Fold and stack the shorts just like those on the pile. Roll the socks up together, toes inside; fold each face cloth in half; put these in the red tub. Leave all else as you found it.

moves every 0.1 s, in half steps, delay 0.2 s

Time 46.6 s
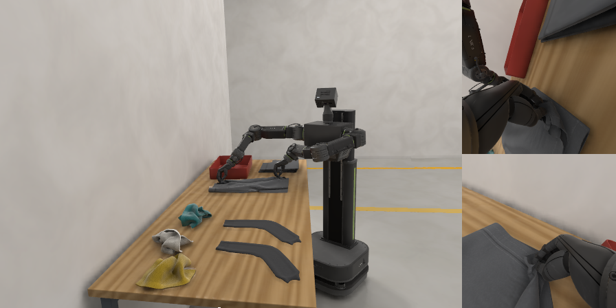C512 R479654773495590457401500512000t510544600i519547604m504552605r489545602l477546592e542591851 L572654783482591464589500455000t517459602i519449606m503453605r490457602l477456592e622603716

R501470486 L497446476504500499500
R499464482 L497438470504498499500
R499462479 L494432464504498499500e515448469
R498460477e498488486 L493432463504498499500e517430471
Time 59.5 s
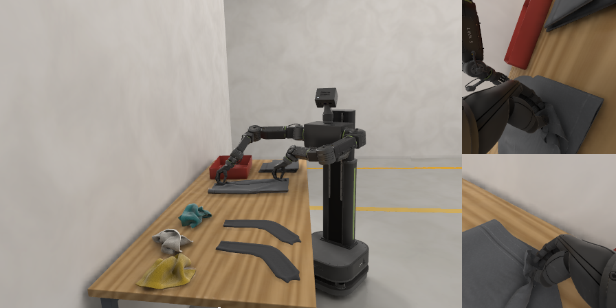C512 R478655769496595468401500512016t513524605i517554606m503553605r489553602l476554592e540590843 L570655775486595471589500455016t512476605i517448605m503447605r489448602l476446592e628606708

R506498527520500498500t500491499i500502500m500503500r500503500l500503500 L514500536509500495500t501499500i500498500m500499500r500497500l500497500
R506498527518500499500t499489499i500507500m500508500r500508500l500508500 L514498536507500496500t501505500i500493500m500494500r500493500l500493500
R506498527516500499500t498499500m500505500l500505500 L514498536507500496500t500501500i500498500m500498500r500498500l500498500
R504498528514500498500t498502501i500506500m500506500r500507500l500507500 L514498536t500507500i500493500m500493500r500493500l500493500
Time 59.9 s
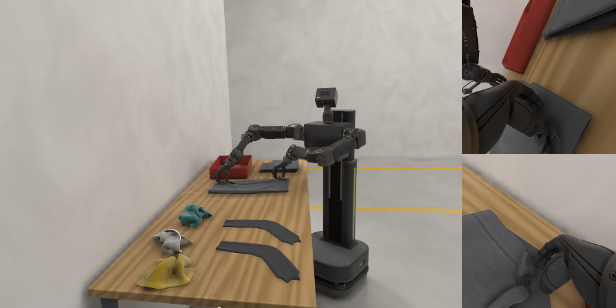C512 R478656773497598478401500512036t514511604i517559605m503559605r489559602l477561592e540589843 L572656780488596476589500455025t512480605i517442605m503442605r489441602l477440592e626608710

R506496527513500499500t499503501i500506500m500505500r500506500l500505500 L514500536506500497500t500501500i500499500m500498500r500499500l500498499
R506496527513500499500i500504500m500504500l500504500 L514500536506500497500t500506500i500494500m500494500r500494500l500494499
R506496527513500499500i500503500m500503500l500503500 L513498534506500497500t500502500i500499500m500499500r500499500l500498500
R506490521511500498500t500498500i500503500m500503500r500502500l500503500 L513490529506500497500t500506500i500494500m500495500r500494500l500494500
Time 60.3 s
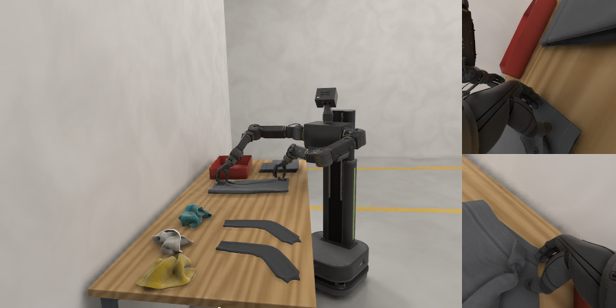C512 R479655778498599485401500512042t513511605i517566605m503566605r489567602l477568592e541589844 L574656786490597479589500455035t512484605i517437605m503437605r489437602l477435592e625609713

R505482517510500499500 L512482525506500497500t500502500i500499500m500499500r500499500l500499500
R504472510m500502500r500502500 L511474517t501504500i500496500m500496500r500496500l500496500
R504464507t500498500i500502500m500502500l500501500 L508468512504500499500t501502500i500499500m500498500r500499500l500499500
R503460503i500501500 L507466507t500503500i500497500m500497500r500497500l500497500e493472501
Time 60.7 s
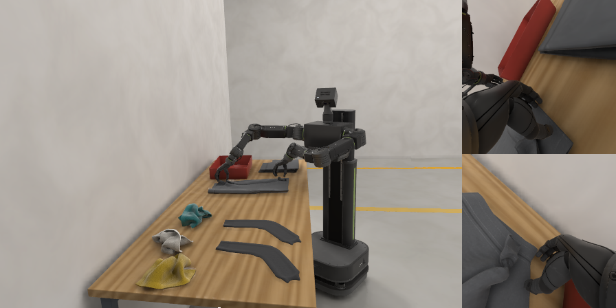C512 R479654781499600491401500512046t513510605i518569605m503568605r489569602l477571592e541588845 L576654791491598482589500455043t512488605i518433605m503433605r489433602l477431592e623610715

R504460502i500501500r500502500l500501500 L506464503t500502500e493464498
R503460500 L504462502i500498500m500498500r500498500e492456500
R503460500t500499500i500501500m500501500 L504462502501500499500t500501500l500499500e493454498
R503460500 L504462502t500501500i500499500r500499500e494454497
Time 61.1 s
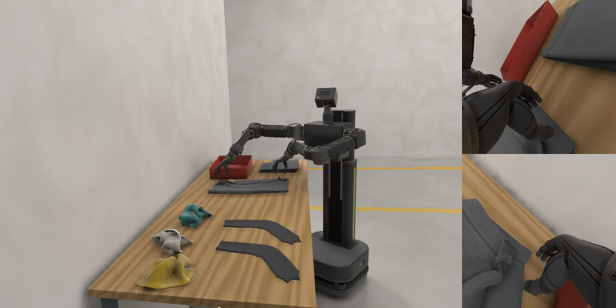C512 R479648782499600491401500512049t513509605i518570605m503570605r489571602l476572592e541586847 L576649791492598483589500455048t513491605i518430605m503430605r489430602l476428592e622605715

R503460500l500501500 L506464500i500499500m500499500r500499500e496456498
R504464502 L506466500e497456497
R503466500 L506470500e499458496
R503472500 L503474500503500500500e499458499
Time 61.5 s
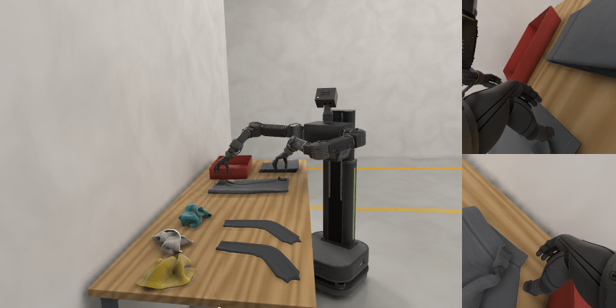C512 R479642782499600491401500512050t513508605i518571605m503571605r489571602l476573592e542584847 L576643792492598483589499455050t513492605i518429605m503429605r489429602l476427592e622598715

R503478500 L503482500e500464500
L503488500
hold
hold
